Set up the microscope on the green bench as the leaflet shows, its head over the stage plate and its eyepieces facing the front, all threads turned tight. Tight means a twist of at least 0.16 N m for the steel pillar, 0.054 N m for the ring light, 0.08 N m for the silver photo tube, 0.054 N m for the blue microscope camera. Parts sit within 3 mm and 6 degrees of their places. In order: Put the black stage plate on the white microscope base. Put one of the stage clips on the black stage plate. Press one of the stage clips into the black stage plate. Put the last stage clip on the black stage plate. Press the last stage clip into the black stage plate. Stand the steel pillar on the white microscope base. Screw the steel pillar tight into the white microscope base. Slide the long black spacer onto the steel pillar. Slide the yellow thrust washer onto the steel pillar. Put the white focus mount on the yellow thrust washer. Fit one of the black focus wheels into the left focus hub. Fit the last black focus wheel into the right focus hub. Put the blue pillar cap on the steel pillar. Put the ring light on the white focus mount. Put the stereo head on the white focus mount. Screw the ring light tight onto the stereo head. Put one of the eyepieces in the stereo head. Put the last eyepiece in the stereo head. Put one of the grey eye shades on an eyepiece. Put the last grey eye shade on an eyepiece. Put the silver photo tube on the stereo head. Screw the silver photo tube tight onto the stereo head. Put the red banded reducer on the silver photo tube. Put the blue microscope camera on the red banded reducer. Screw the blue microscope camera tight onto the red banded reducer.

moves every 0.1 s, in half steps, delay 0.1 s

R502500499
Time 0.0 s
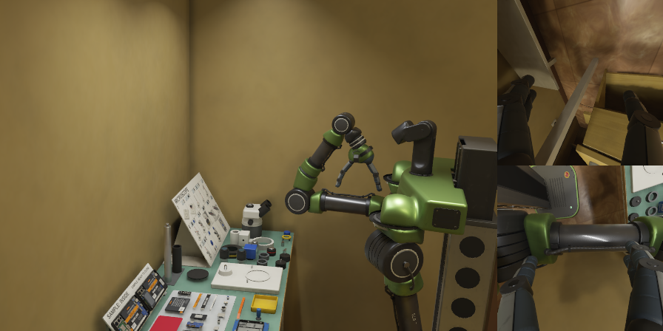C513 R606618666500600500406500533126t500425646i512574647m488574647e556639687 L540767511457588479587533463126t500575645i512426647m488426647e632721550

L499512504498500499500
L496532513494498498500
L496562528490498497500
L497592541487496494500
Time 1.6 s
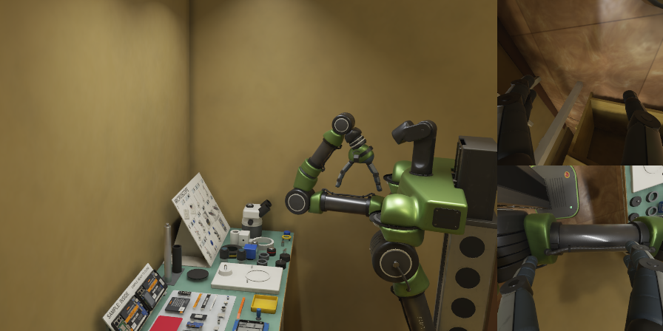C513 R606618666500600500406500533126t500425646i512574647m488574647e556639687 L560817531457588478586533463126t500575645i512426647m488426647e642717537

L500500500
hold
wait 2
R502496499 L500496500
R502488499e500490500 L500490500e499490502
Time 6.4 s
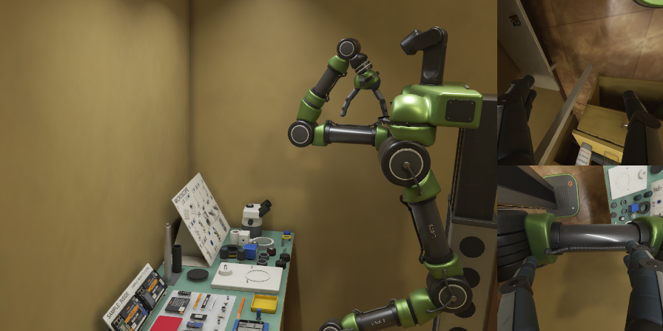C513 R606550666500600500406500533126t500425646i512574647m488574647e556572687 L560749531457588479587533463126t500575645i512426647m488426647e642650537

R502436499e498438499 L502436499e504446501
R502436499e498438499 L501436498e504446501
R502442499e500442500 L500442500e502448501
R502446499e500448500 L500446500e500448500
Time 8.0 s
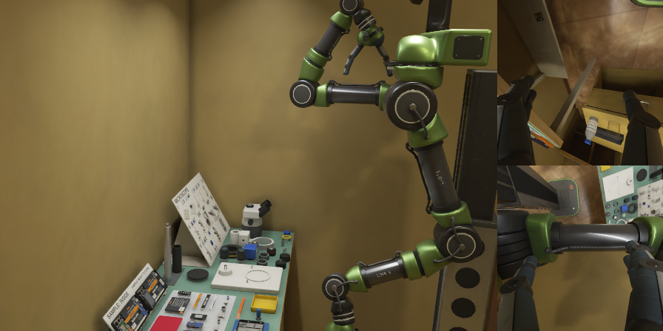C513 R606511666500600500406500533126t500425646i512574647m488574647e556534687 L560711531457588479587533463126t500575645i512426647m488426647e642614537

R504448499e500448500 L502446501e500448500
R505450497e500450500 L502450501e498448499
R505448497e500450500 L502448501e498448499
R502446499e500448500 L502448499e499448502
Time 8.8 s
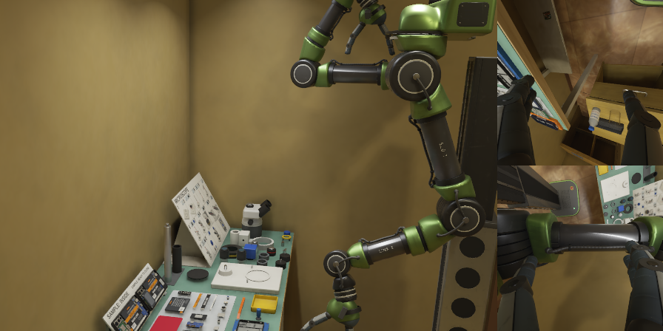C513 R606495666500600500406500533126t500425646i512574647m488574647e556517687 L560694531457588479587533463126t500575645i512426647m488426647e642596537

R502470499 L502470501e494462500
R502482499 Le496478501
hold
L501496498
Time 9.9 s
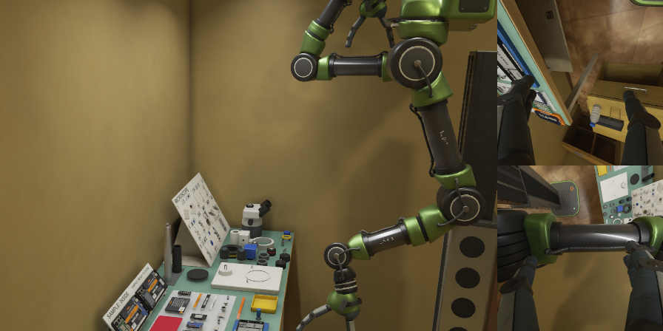C513 R606491666500600500406500533126t500425646i512574647m488574647e556513687 L560691531457588479587533463126t500575645i512426647m488426647e642591537

R504504499498494493500
R504506501496492491500
R504508501495490488500
R502510501494488486500
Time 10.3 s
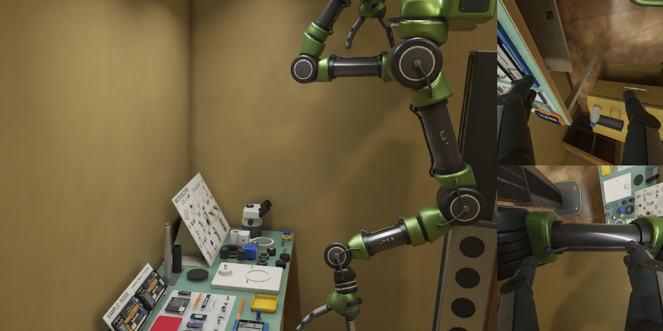C513 R606493666505600498404505529126t500425646i512574647m488574647e556517686 L560691531457588479587533463126t500575645i512426647m488426647e642591537

R502512499492486483500
R501512496489484480500
R502514494485482479500
R501516490482480476500
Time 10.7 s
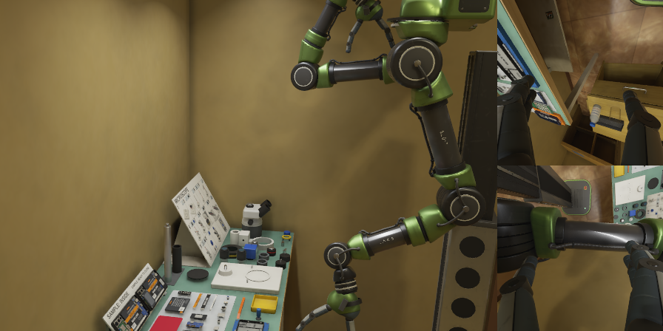C513 R606494666514599494404515521126t500425646i512574647m488574647e557525683 L560691531457588479587533463126t500575645i512426647m488426647e642591537

R502518486476478474500
R501518482472478473500
R502518480467478472500
R501518475461480470500
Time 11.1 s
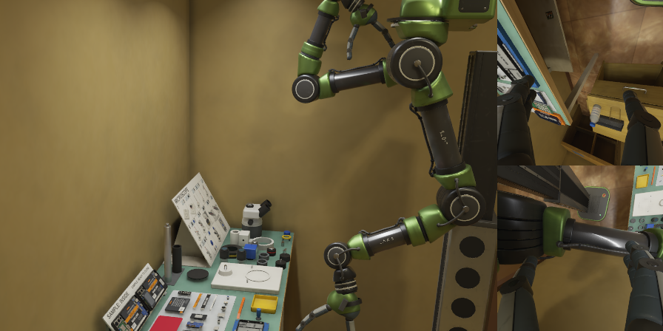C513 R606497663531594483405532506126t500425646i512574647m488574647e559537679 L560691531457588479587533463126t500575645i512426647m488426647e642591537

R502516471455482468500
R501512467449484467500
R499508462443486467500
R496504457435490466500
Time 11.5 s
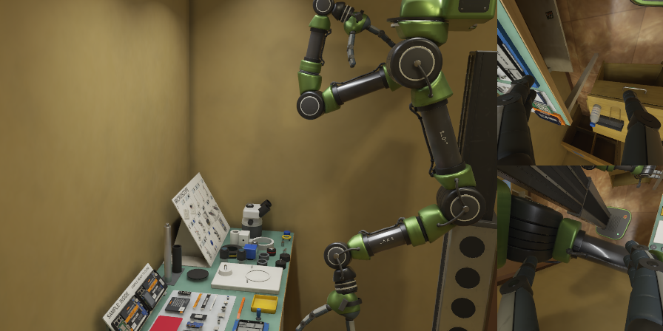C513 R607500657552576461415549482126t500425646i512574647m488574647e565552675 L560691531457588479587533463126t500575645i512426647m488426647e642591537

R493500452431496465500
R489496453425502464500
R482492453423508463500
R475488457421512463500
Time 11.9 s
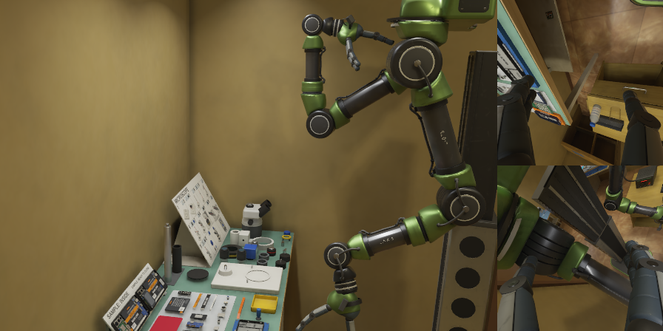C513 R605499650564547439425553462126t500425646i512574647m488574647e576568670 L560691531457588479587533463126t500575645i512426647m488426647e642591537

R466488461419518462500
R457488469419524462500
R449492475420532460500
R441496481420538460500
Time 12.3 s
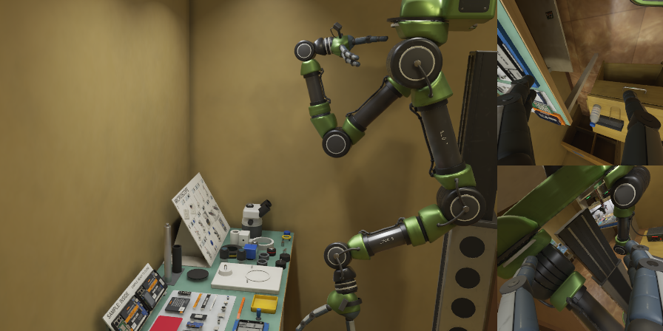C513 R599496643562499421431547445126t500425646i512574647m488574647e592583664 L560691531457588479587533463126t500575645i512426647m488426647e642591537

R432504489422544459500
R426512495425552457500
R420526504429558457500
R418540511434564456500
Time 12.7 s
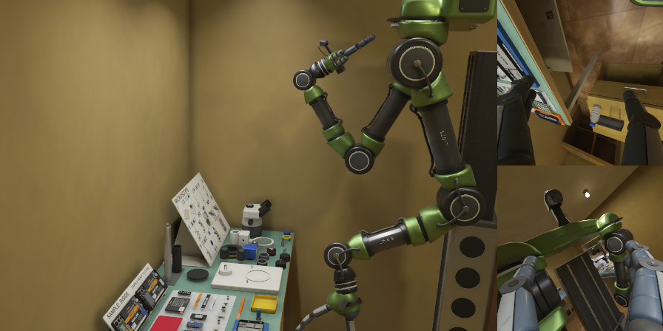C513 R586496642534449421427539444126t500425646i512574647m488574647e613594656 L560691531457588479587533463126t500575645i512426647m488426647e642591537

R418556518441568454500
R422572523447574453500
R428588527456578452500
R439604532463582450500
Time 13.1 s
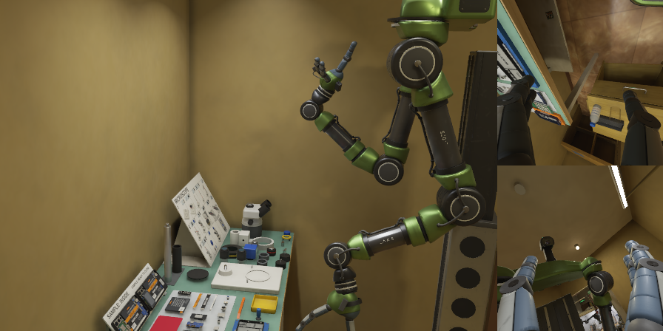C513 R571505645487421440418543461126t500425646i512574647m488574647e638599648 L560691531457588479587533463126t500575645i512426647m488426647e642591537

R450618535471584448500
R464632537478584446500
R470640547484582439500
R463634564486570427500
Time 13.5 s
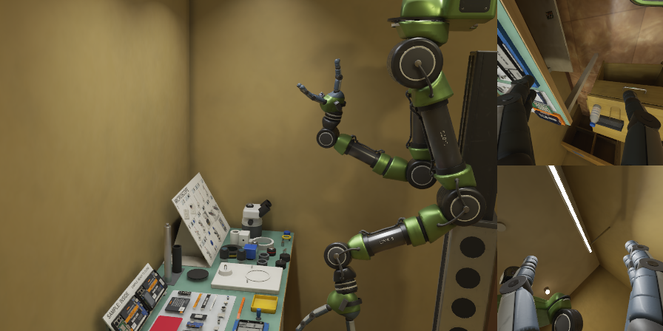C513 R560528653436427477426567495126t500425646i512574647m488574647e664596640 L560691531457588479587533463126t500575645i512426647m488426647e642591537

R452608580479548421500
R445580590470524425500
R448558593459510432500
R456550593451504440500
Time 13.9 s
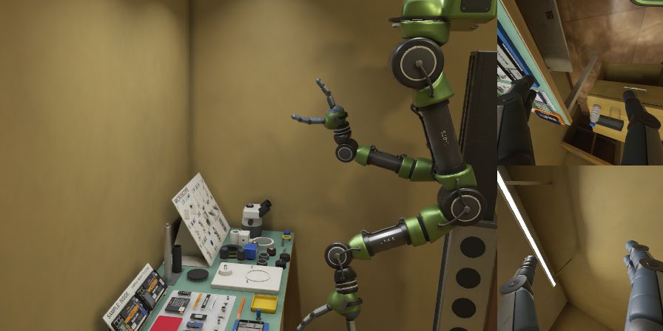C513 R551545668408461501461592496126t500425646i512574647m488574647e674592634 L560691531457588479586533463126t500575645i512426647m488426647e642591537

R470548589445504446500
R484550585441504452500
R494556579440506455500
R500564571442510456500
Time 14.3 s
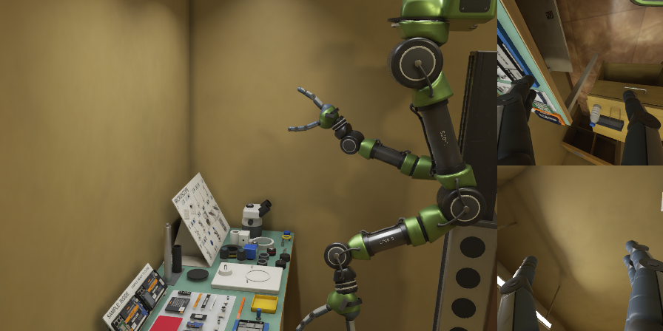C513 R547554681401489510486594470126t500425646i512574647m488574647e674592629 L560691531457588479587533463126t500575645i512426647m488426647e642591537

R503580561446514455500
R503602549454514449500
R502626536463514441500
R506642523471512435500
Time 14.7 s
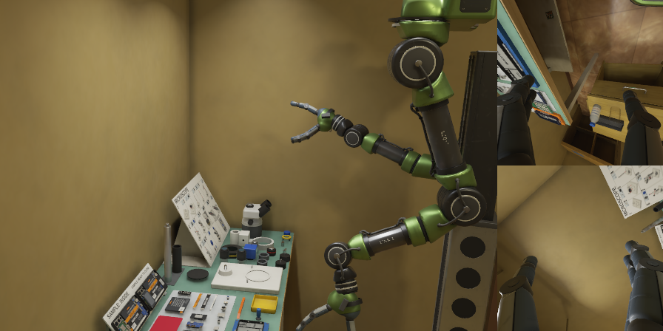C513 R547569691403520516507582443126t500425646i512574647m488574647e673592627 L560691531457588479587533463126t500575645i512426647m488426647e642591537

R513650512478510431500
R522650502483508430500
R531644494487506430500
R541634487489504432500
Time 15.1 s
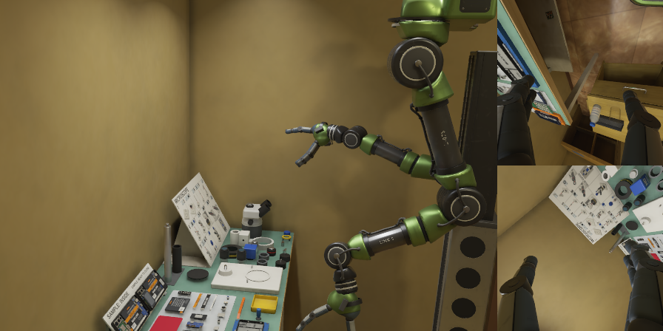C513 R549595693419557516533566432126t500425646i512574647m488574647e673592629 L560691531457588479587533463126t500575645i512426647m488426647e642591537

R547622482489500436500
R553608482488500440500
R556596479490498443500
R558584479491498445500
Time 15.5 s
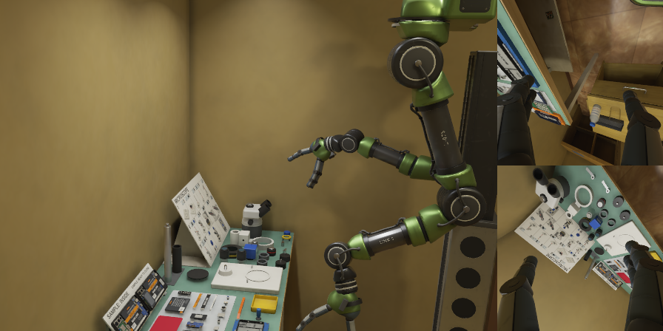C513 R559619690449585511555542428126t500425646i512574647m488574647e672593631 L560691531457588479587533463126t500575645i512426647m488426647e642591537

R558572479492496450500
R556564479491496454500
R554554478491498458500
R552544480492498462500
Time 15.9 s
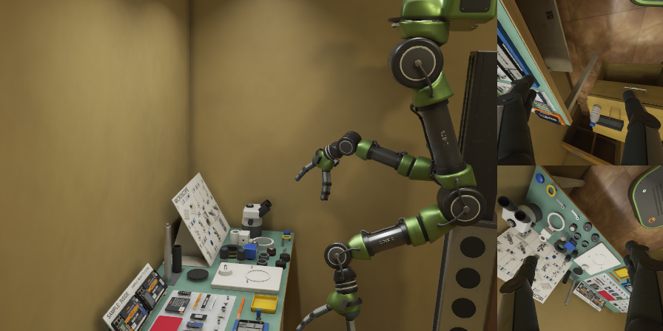C513 R568630686472596506565524427126t500425646i512574647m488574647e672593633 L560691531457588479587533463126t500575645i512426647m488426647e642591537

R547536482495498467500
R542530485494496471500
R535524487495496476500
R530518490495498480500
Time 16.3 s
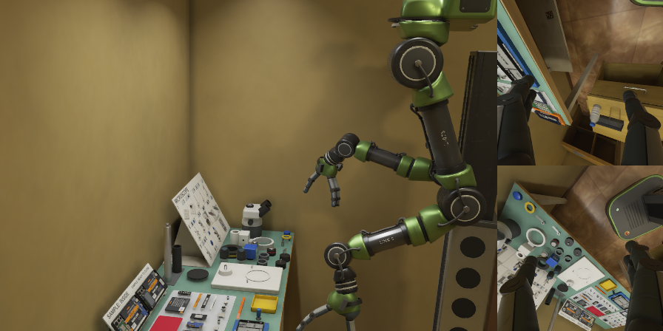C513 R576636683490600502569508428126t500425646i512574647m488574647e671593634 L560691531457588479587533463126t500575645i512426647m488426647e642591537

R523512492496498484500
R517508492
R510504495500500494500
R505502497
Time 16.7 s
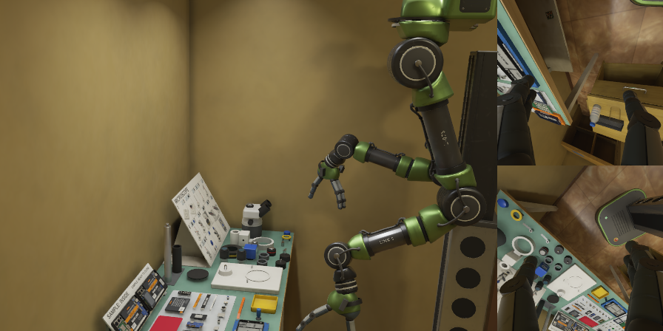C513 R580638682499600500570501429126t500425646i512574647m488574647e671593634 L560691531457588479587533463126t500575645i512426647m488426647e642591537

hold
hold
R502516501t500505500i500495500m500495500 L490484512504488499500t500495500i500505500m500505500
R502536501t500512500i500488500m500488500 L476464526508474500500t500488500i500512500m500512500
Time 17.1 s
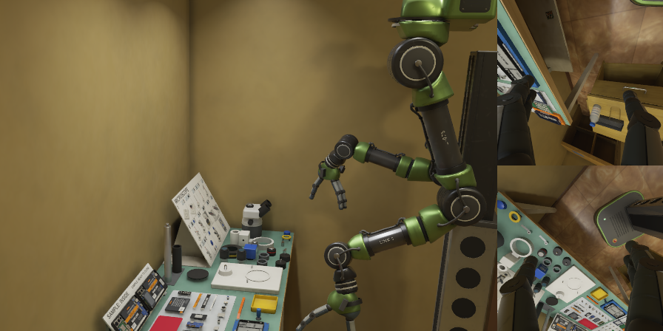C513 R581639682500600500570500428126t500426646i512573647m488573647e671593634 L560690531457588478587533464126t500574646i512427647m488427647e641591537

R502564499498500499500i500489500m500489500 L455436547514454502500t500488500i500512500m500512500
R500584500t500511499i500489499m500489499 L440416564518440501500t500489500i500511500m500511500
R500596500t500511500i500489500m500489500 L428408577524428503500i500502500m500502500
R500596500t500511500i500489500m500489500 L422410583526420505500t500490501i500508501m500508501
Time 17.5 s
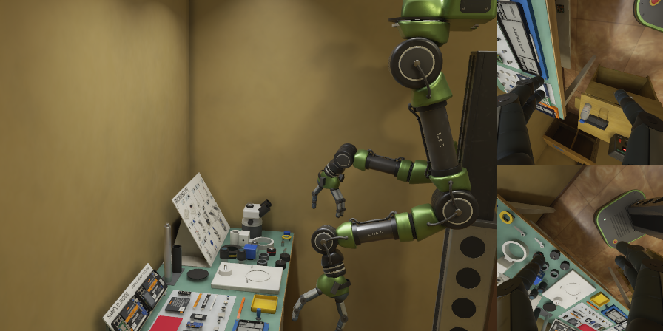C513 R581651682500600500570499428099t500441646i512557647m488557647e671593634 L551678540464590474593537496103t500560646i512441647m488441647e634594536

R500580500t500512500i500488500m500488500 L419422587525416507500t500498500i500502500m500502500
R500558500t500511500i500489500m500489500 L418436589525416507500t500497499i500503499m500503499
R502532501t500511500i500489500m500489500 L417448591525416507500t500501499i500499499m500499499
R502514499t500512500i500488500m500488500 L417456591526416505500t500483500i500512501m500512501
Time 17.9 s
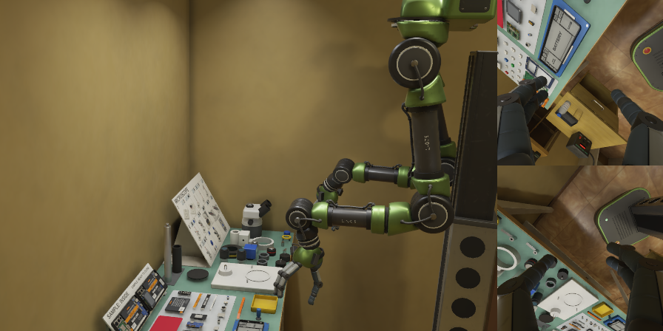C513 R581663682500600499570499428072t500455646i512544647m488544647e671594634 L538666555473592472581538545095t500556646i512444647m488444647e620598539

Rt500512500i500488500m500488500 L417460591524414505500t500499500i500502500m500502500
Rt500512500i500488500m500488500 L419462591524414503500t500489500i500510500m500510500
Rt500512500i500488500m500488500 L421466594525414501500t500508499i500497499m500497499
Rt500512500i500488500m500488500 L421466594525416501500
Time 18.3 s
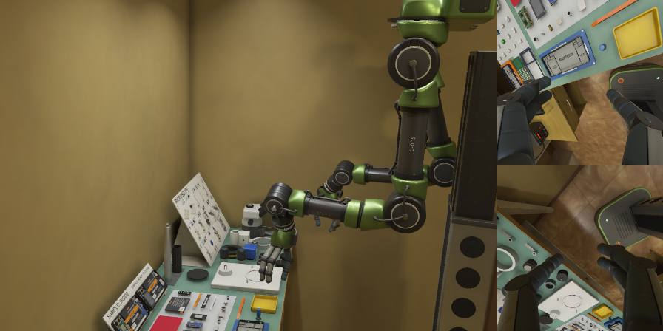C513 R581663682500600500570500428044t500469646i512530647m488530647e671594634 L524660571485595474548530583079t500548646i512451647m488451647e605599543

Rt500504499i500497499m500497499 L423468594527416502500
Rt500516495i500488497m500488497 L423468594527416502500t500503500i500497500m500497500
Rt500503500i500497500m500497500 L425468595527416502500
Rt500514495i500489497m500489497 L426468595527416502500
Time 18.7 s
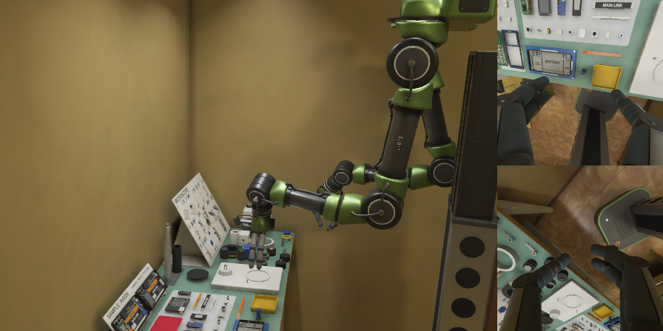C513 R581663682500600500570500428020t500482643i512520645m488520645e671594634 L510655588496599483502517599092t500555645i512446647m488446647e593598548

Rt500498502i500500501m500500501 L431470593527420502500
Rt500507498i500494499m500494499 L436472583525426501500
Rt500515494i500487496m500487496 L449478567520442502500
Rt500496502i500502501m500502501 L463482548514456502500
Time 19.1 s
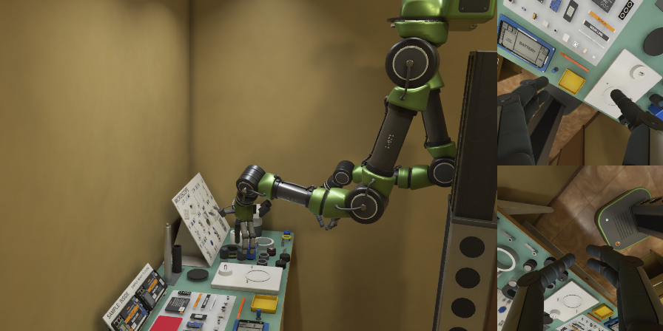C513 R581663682500600500570500428007t500489642i512513644m488513644e671594634 L499650603501600496459504591092t500555645i512446647m488446647e585597552

L481490528
Rt500487505 L492494512504488501500
hold
hold
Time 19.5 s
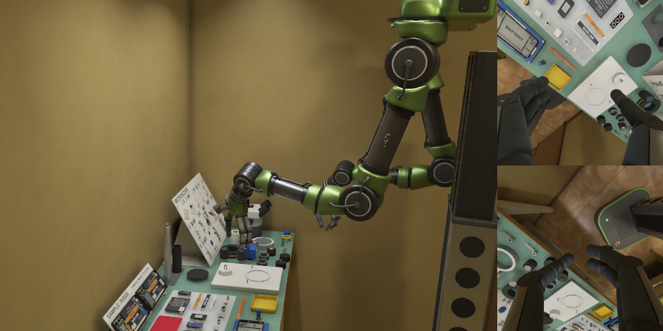C513 R581663682500600500570500428020t500481645i512518646m488518646e671594634 L496649606500600500449500586092t500555645i512446647m488446647e583596554

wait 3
L503498497
L505498497
hold
hold
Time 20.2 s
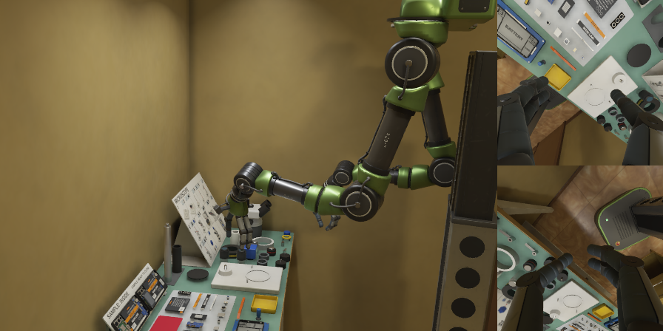C513 R581663682500600500570500428021t500480645i512519646m488519646e671594634 L497649606500600500449500586092t500555645i512446647m488446647e584596553

hold
hold
B506496500
B517490501
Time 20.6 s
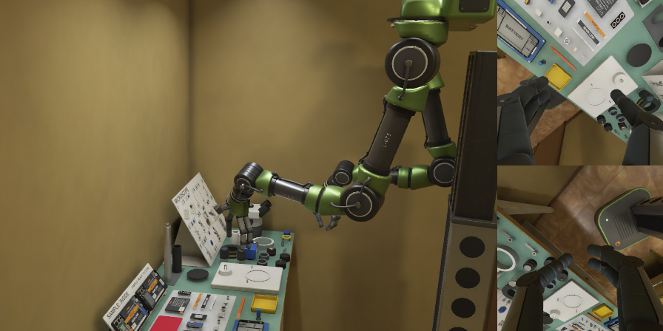C513 R581663682500600500570500428021t500480645i512519646m488519646e670594635 L497649606500600500449500586092t500555645i512446647m488446647e583596554

B530483502
B541477503
B550472503
B555468504
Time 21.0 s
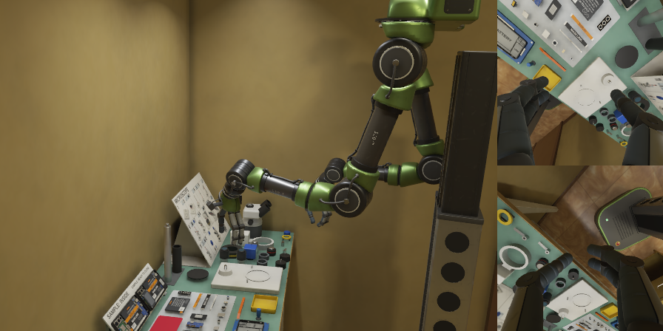C513 R566663697500600500570500429021t500480645i512519646m488519646e658594648 L483649621500600500449500586092t500555645i512446647m488446647e572596567

B557467504
B555468504
B550472503
B543476503
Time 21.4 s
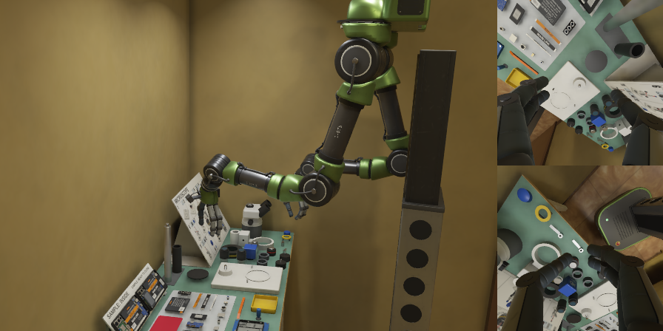C513 R550664715500600499571499430021t500480645i512519646m488519646e641594668 L467650638500600500448500585092t500555645i512446647m488446647e555596586

B533481502
B522487502
hold
hold
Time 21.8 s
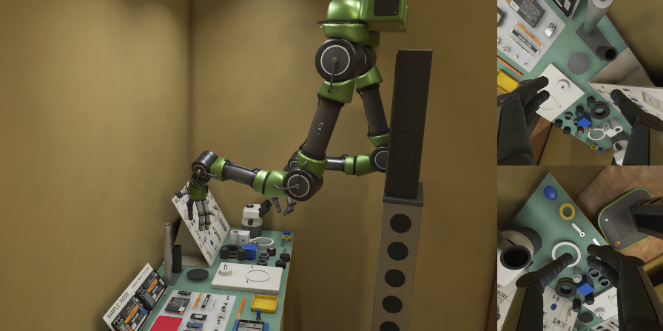C513 R542664723501600499571499430021t500480645i512519646m488519646e633593677 L459650646501600500447501585092t500555645i512446647m488446647e548597594

hold
hold
hold
hold
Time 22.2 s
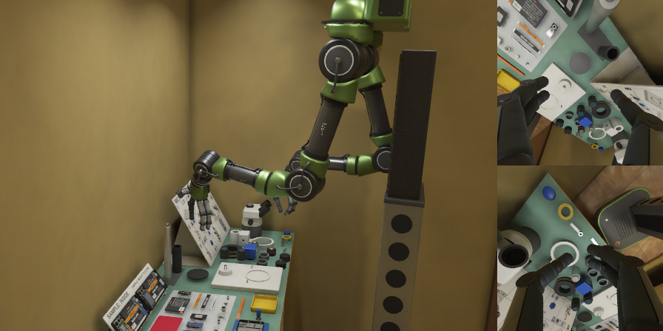C513 R543663721500600500571500430021t500480645i512519646m488519646e633594676 L461649644500600500447500585092t500555645i512446647m488446647e548596594

hold
hold
hold
L506496495
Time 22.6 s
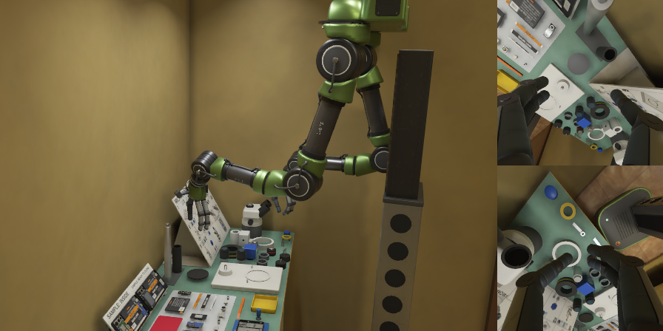C513 R542664722500600499571499430021t500480645i512519646m488519646e633594677 L460649645500600500447500585092t500555645i512446647m488446647e548596594

hold
hold
hold
R500520500 L502520499
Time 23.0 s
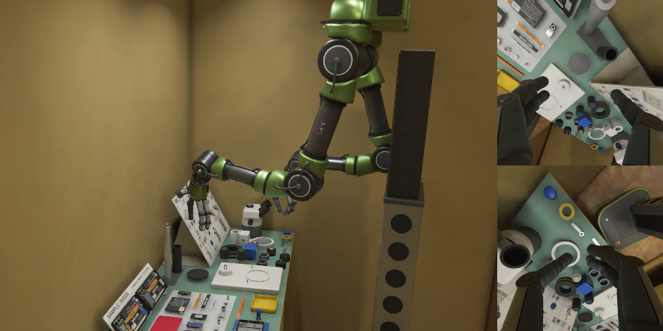C513 R542663722500600500571500430021t500480645i512519646m488519646e633594677 L460649645500600500447500585092t500555645i512446647m488446647e548596594

R502542499 L507542496501498502500
R505574497 L512576493
R505598497500498500500 L513600491501498504500
R503612497 L511626491
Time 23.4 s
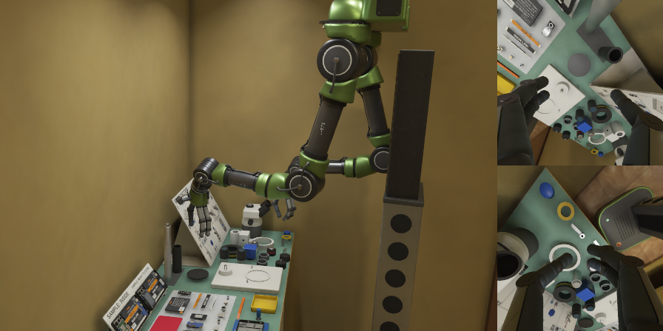C513 R542674722500600499571499430021t500480645i512519646m488519646e631594678 L461660644499600501447499585092t500555645i512446647m488446647e549597593

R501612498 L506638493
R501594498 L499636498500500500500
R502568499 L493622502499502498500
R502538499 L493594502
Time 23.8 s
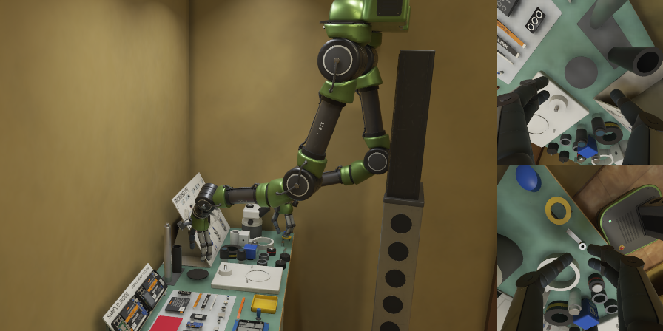C513 R542691722501600499572499431021t500480645i512519646m488519646e626596680 L461683644499600500447500585092t500555645i512446647m488446647e544595596

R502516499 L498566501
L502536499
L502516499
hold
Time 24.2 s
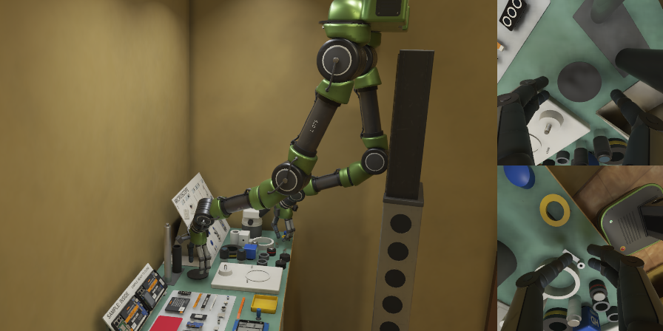C513 R542693722500600499572499431021t500480645i512519646m488519646e625596680 L460691644500600500447500585092t500555645i512446647m488446647e539593598

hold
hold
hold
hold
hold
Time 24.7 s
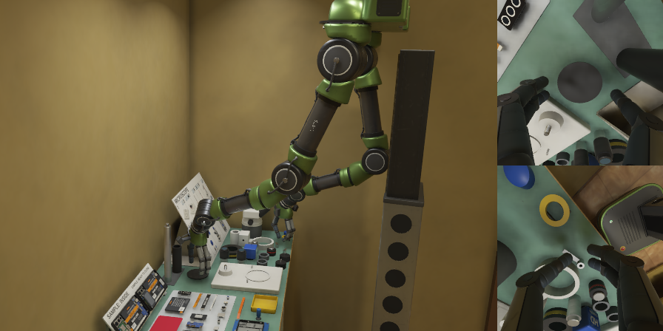C513 R542693722500600499572499431021t500480645i512519646m488519646e625596680 L460692644500600500447500585092t500555645i512446647m488446647e538593598

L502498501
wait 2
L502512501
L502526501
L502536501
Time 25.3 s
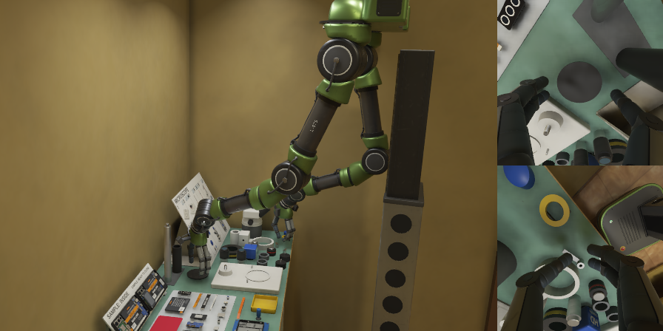C513 R542693722500600499572499431021t500480645i512519646m488519646e625596680 L461693644500600500447500585092t500555645i512446647m488446647e537593599

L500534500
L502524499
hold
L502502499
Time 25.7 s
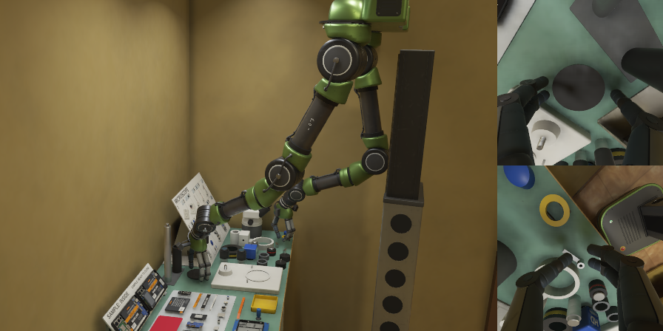C513 R542693722500600499572499431021t500480645i512519646m488519646e625596680 L460698644500600500447500585092t500555645i512446647m488446647e533591601

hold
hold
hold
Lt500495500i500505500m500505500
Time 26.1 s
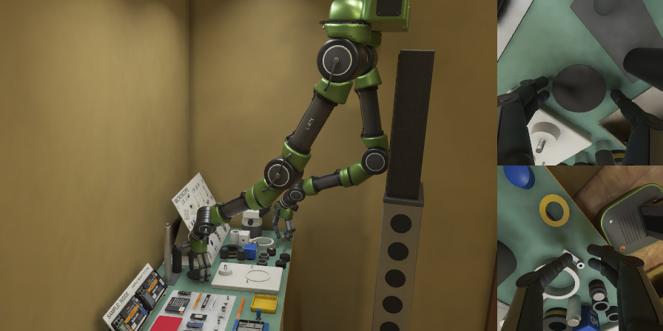C513 R542693722500600499572499431021t500480645i512519646m488519646e625596680 L460698644500600500447500585092t500555645i512446647m488446647e533591601

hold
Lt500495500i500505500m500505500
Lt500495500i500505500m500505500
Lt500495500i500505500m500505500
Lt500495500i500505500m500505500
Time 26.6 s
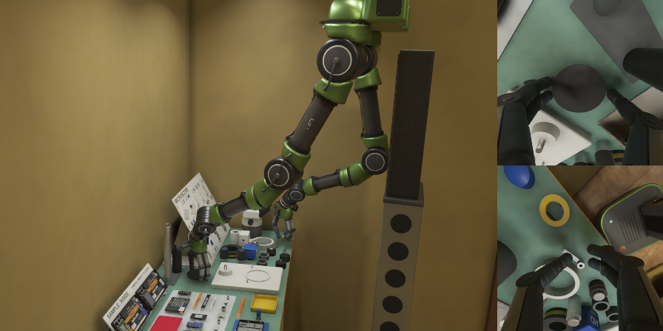C513 R542693722500600499572499431021t500480645i512519646m488519646e625596680 L460698644500600500447500585076t500547645i512454647m488454647e533591601

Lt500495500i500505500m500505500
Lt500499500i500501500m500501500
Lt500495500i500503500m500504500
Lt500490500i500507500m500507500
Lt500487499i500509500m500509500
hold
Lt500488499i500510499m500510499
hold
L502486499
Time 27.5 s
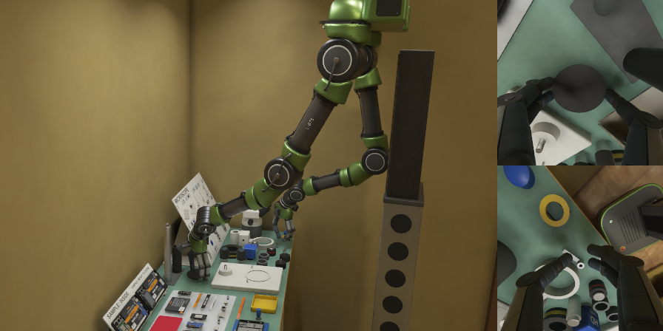C513 R542693722500600499572499431021t500480645i512519646m488519646e625596680 L460698644500600500447500585073t500545645i512455647m488455647e533591601

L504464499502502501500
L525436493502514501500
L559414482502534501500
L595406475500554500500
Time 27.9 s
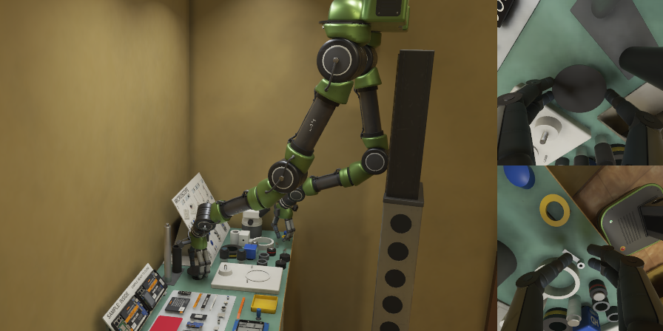C513 R542693722500600499572499431021t500480645i512519646m488519646e625596680 L463690643500600501453499588073t500545645i512455646m488455646e543595596

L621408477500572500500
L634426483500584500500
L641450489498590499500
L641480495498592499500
